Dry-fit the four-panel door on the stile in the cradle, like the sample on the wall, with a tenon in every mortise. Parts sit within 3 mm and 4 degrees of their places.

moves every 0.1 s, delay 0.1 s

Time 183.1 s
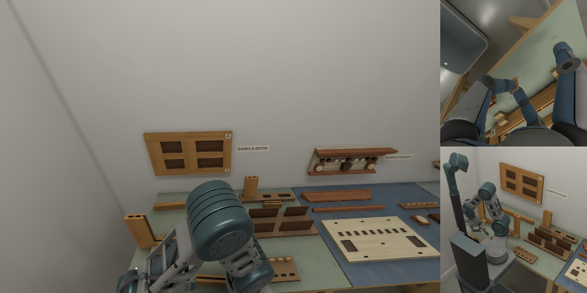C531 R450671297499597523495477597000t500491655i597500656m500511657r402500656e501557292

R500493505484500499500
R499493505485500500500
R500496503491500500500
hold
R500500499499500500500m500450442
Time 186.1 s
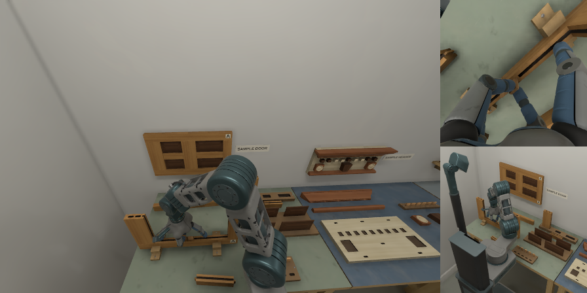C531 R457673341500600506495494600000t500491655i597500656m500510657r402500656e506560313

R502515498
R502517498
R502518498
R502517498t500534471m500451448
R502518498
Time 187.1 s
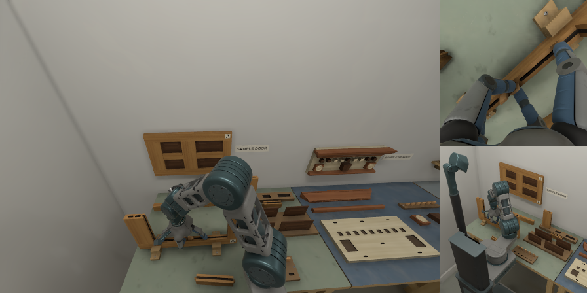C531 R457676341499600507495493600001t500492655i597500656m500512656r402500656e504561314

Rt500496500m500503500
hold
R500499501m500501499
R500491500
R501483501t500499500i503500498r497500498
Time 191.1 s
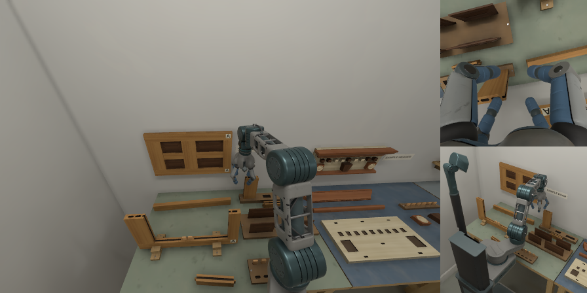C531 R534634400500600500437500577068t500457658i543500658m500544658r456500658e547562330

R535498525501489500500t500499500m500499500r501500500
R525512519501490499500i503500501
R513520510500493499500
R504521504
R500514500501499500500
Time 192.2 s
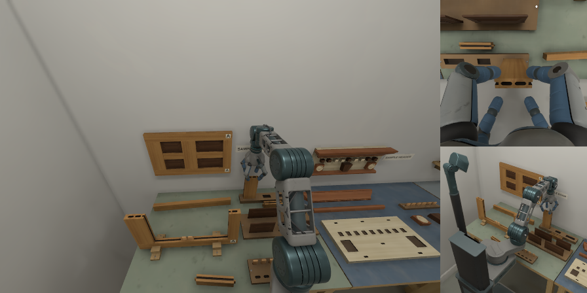C531 R546640409500600500426500567068t500457658i543500658m500543658r457500658e551567337

R500515499e504504502
R500519499t500505500i494500500m500494500r505500500
R499519500t500505500i495500500m500494500r505500500
R500515500t500505500i495500500m500494500r505500500
R501510500t500505500i495500500m500494500r505500500
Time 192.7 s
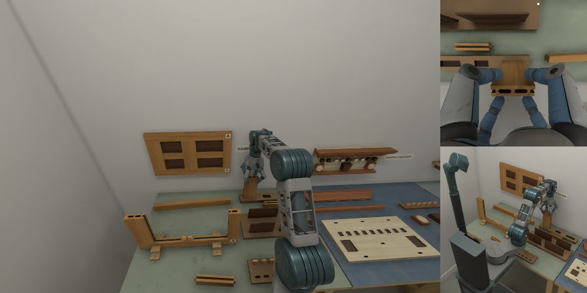C531 R545648408500600500426500567054t500463658i537500658m500536658r463500658e552568338

Rt500505500i495500500m500494500r505500500
Rt500505500i495500500m500494500r505500500
R500500499t500505500i495500500m500494500r505500500
Rt500505500i495500500m500494500r505500500
R500500500t500505500i495500500m500494500r505500500
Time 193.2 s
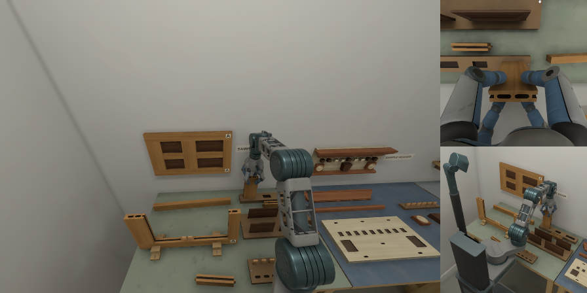C531 R545650408500600500426500567037t500471658i530500658m500527658r470500658e552568338

Rt500501500i495500500m500499500r505500500
Rt500501499i498500499m500497498r501500499
Rt500516492i476500488m500474487r524500488
Rt500531482i456500470m500455468r543500470
R500500500t500539473i446500453m500446451r553500454
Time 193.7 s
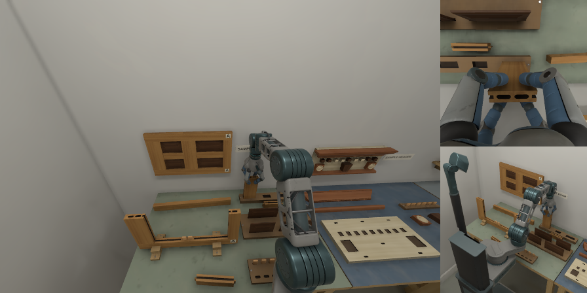C531 R545650408500600500426500567028t500476656i524500657m500523657r477500656e552569338

Rt500537474m500447452r551500456
Rr550500456
Rt500536475
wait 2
R500498500
R500491500
R500482499
R498476499
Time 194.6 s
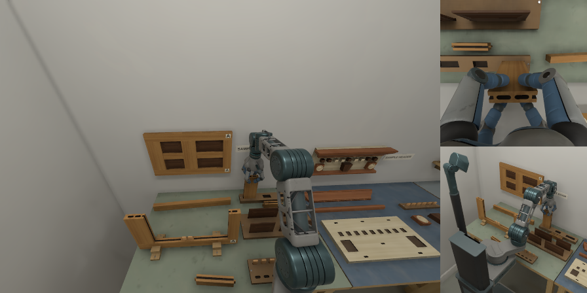C531 R545647408500600500426500567028t500476656i524500657m500523657r477500656e552568338

R494473498
R483476491
R471479481
R463484472
R461488468
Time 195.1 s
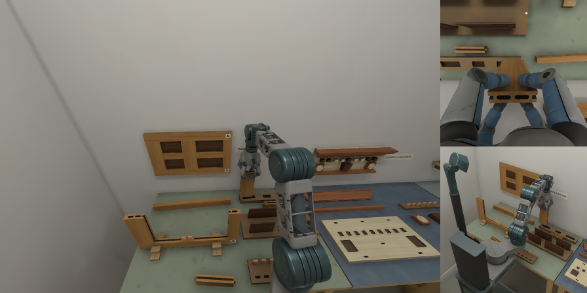C531 R534635401500600501426500567028t500476655i524500657m500523657r477500656e548563330

R460490467
R459491466
R459491466
R459490466
R459490466
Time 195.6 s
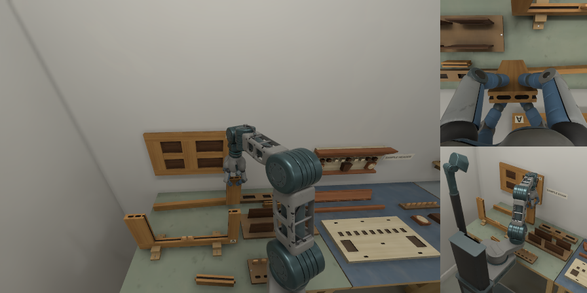C531 R512631383500600501426500567028t500476655i524500657m500523657r477500656e542557318

R459490466
R459490466
R459490466t500535476
R460490466
R460490467
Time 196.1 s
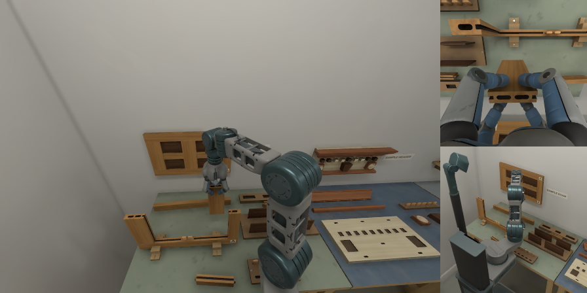C531 R490625365500600501426500567028t500476655i524500657m500523657r477500656e537555310

R459491467
R459491466e486500498
R459491466
R461492467
R467503473
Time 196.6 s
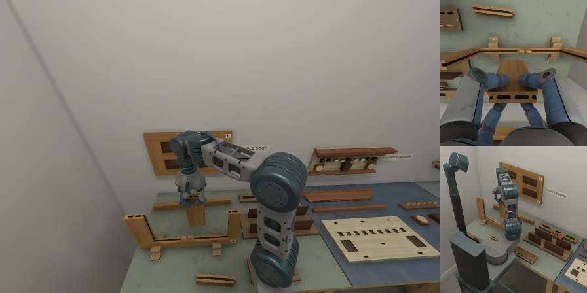C531 R468621347500600500426500567028t500476655i524500657m500523657r477500656e528555307

R475515480
R487521489
R496520496
R501512500
R501503501500500500500
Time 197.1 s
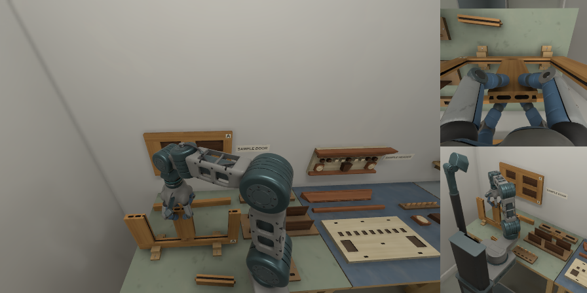C531 R461630341500600500426500567028t500476655i524500657m500523657r477500656e524555307

hold
R500499500t500535477i448500453m501448452
hold
R499503501
R498506501500501500500
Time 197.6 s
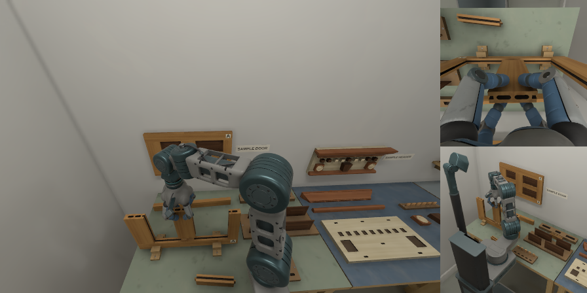C531 R461631341500600500426500567028t500476656i524500657m500523657r477500656e524555308

R498508501
R499508500
R501509499
R502510499
R502510500
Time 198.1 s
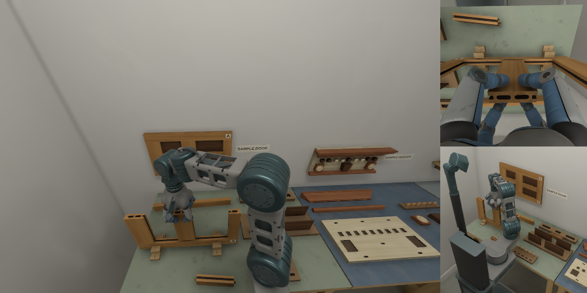C531 R461636341500600500426500568028t500476656i524500657m500523657r477500656e523555308

R501508500
R501504500
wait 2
Rt500527484i457500467m501456467r541500470
R500500500t500510496i483500492m500483492r516500493
Rt500499500i501500500m500501500r499500500
Rt500497500i503500500m500503500r497500500
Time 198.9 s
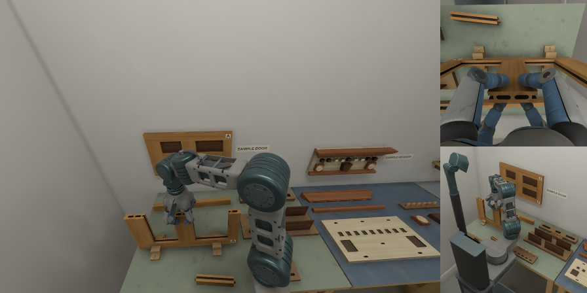C531 R461637342500600500426500568030t500475656i526500657m500524657r475500657e523556308

Rt500496500i504500500m500505500r495500500
R500499500t500493501i507500500m500508500r493500500
R500491500t500492501i507500500m500509499r493500500
R501479500t500495501i505500500m500506500r495500501
R502466501t500499500i501500500m500502500
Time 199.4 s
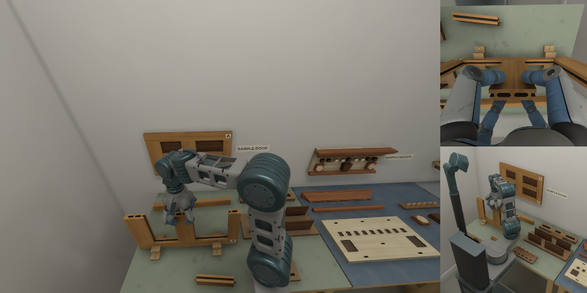C531 R461633341500600500426500568049t500466657i534500657m500534657r467500657e524555308

R507460502t500501500r500500501
R524472508
R542490514
R552501518
R553504518
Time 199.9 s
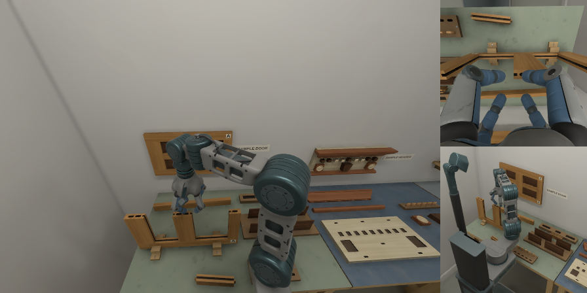C531 R476622347500600500426500568048t500467657i533500657m500534657r467500658e535554304

R552504517
R552504517
R552504518
R552504518
R553505515
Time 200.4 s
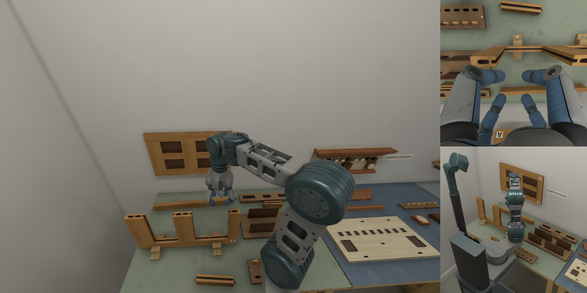C531 R505625356500600500426500568048t500467657i533500657m500534657r467500658e549554299

R554505511
R554506506500499500500
R554507502e523500486
R554508497
R553511492
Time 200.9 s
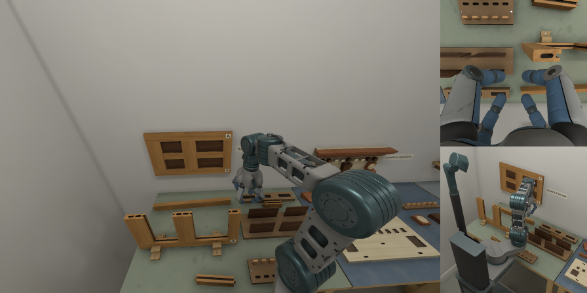C531 R534628359499600500426500567048t500467657i533500657m500534657r467500658e561554292

R547520491
R540530492
R527542495
R514550497
R504552499
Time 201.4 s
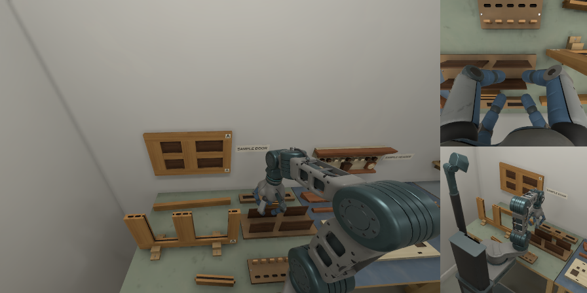C531 R552647355499600500426500567048t500467657i533500657m500534657r467500658e565554290

R500549500
R499538500
R499526500
R500513500
R500504500
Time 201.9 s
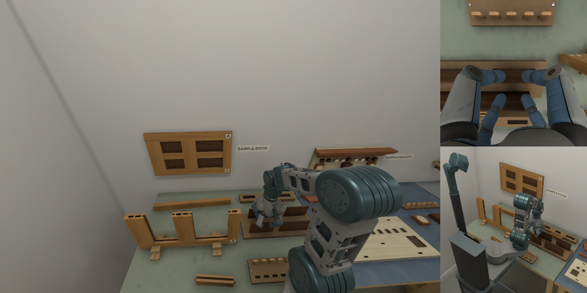C531 R552665355500600500426500567048t500467657i533500657m500534657r467500658e563554300

hold
hold
R498506500t500504500i496500500m500496500r506500499
R498512500
R498515500t500504500i496500500m500496500
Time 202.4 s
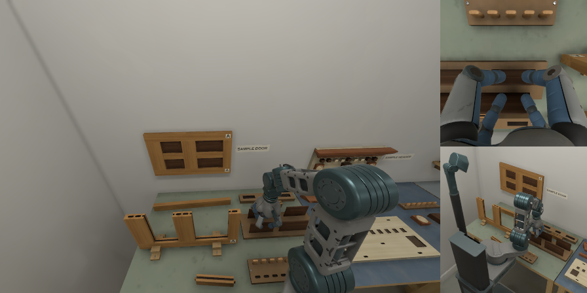C531 R552667355500600500426500567043t500470657i531500657m500531657r470500657e563555302

R499514500t500504500i496500500m500496500r505500500
R500511500t500504500i496500500m500496500
R500508500t500504500i496500500m500496500r504500500
Rt500504500i496500500m500496500r504500500
Rt500504500i496500500m500496500r504500500
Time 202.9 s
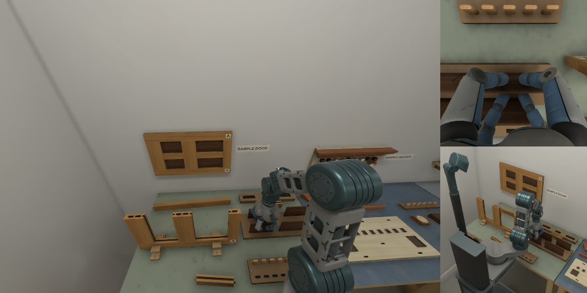C531 R552673355500600500426500567032t500475657i525500657m500526657r476500657e561555306

Rt500504500i496500500m500496500r504500500
Rt500504500i496500500m500496500r504500500
Rt500504500i496500500m500496500r504500500
Rt500504500i496500500m500496500r504500500
Rt500504500i496500500m500496500r504500500
Rt500504500i496500500m500496500r504500500
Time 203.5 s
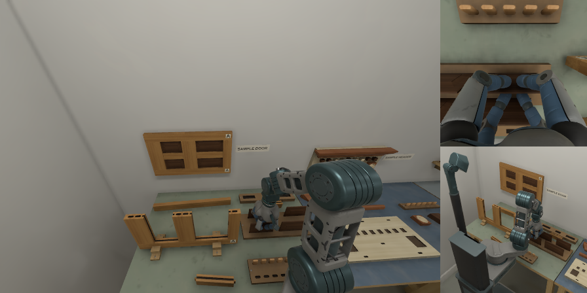C531 R552672355500600500426500567019t500482657i519500657m500520657r482500657e561555306

Rt500504500i496500500m500495500r504500500
Rt500499500i496500500m500501500r499500500
Ri498500500r499500500
Rt500515491i479500487m500478487r523500486
Rt500530480i460500468m500458468r543500467
R500499500t500537471i451500449m500450451r551500448
